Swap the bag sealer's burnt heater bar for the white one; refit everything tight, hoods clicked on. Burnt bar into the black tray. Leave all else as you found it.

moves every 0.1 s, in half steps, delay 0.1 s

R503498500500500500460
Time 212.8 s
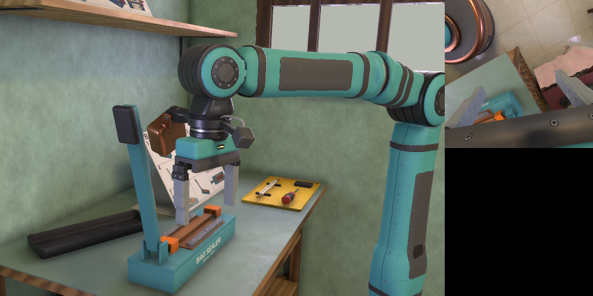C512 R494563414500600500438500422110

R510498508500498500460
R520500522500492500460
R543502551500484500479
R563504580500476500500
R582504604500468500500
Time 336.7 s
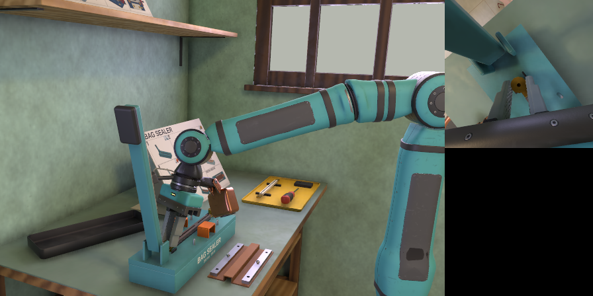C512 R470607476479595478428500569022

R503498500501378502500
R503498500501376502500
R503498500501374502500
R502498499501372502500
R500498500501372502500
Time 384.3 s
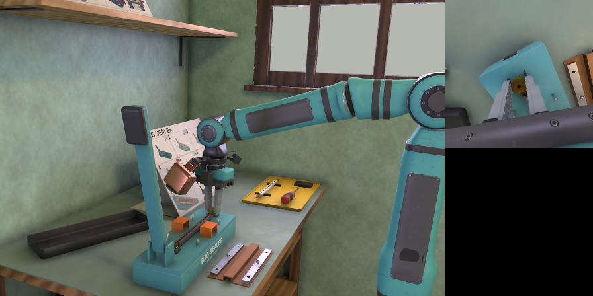C512 R495607534500600501587501450022

R500496497499368498500
R500498497499368498500
R500496497499368498500
R500496497499370498500
R500496497500402497500
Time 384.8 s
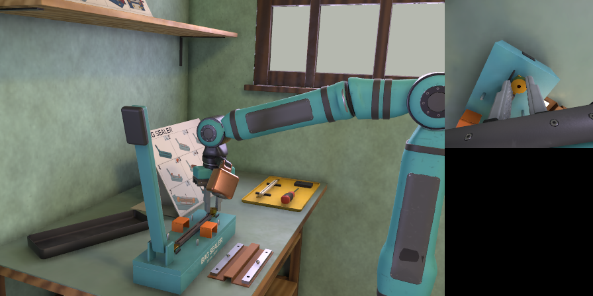C512 R495607534500600500588500547022

R500498497502446499500
R500498497502482499500
hold
R500498497500500500500
hold
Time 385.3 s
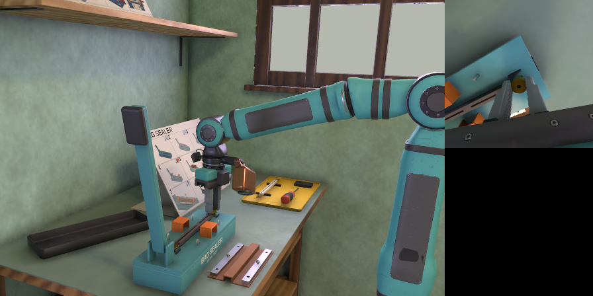C512 R494607534500600500559500580022

R500498497500502500510
R500498497500532500509
R502498499500576500500
R503498500500614500500
R503498500500630500500
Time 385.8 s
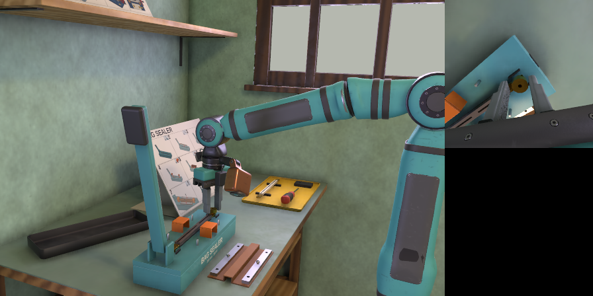C512 R494607534500600500578499562031

R502498499501632502500
R502498499500632503500
R502498499500630503500
R503498500500630503500
R502498499500630500500
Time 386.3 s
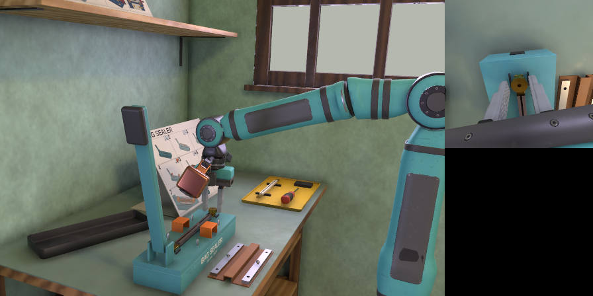C512 R494607534500600500594500467031

R502498499500632500500
R502496499501632502500
R502498499501632502500
R502498499501630502500
R502498499501630502500
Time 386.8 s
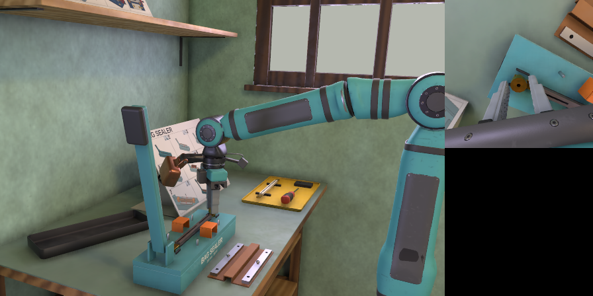C512 R494607534500600500522500403031

R502498499501632502500
R502498499501632502500
R502498499500632500500
R503498500500630500500
R503498500500630500500
